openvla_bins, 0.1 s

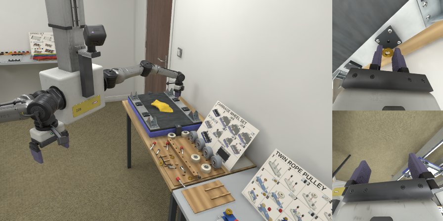R -406 143 821, -7 88 46, -50 37 -78, 94. L 103 -134 2040, -7 88 46, 46 -38 80, 27. Base. Camera 932, 7 -88 -46

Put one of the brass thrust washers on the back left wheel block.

128 128 128 128 128 128 255 125 132 131 128 128 128 0 128 128 128
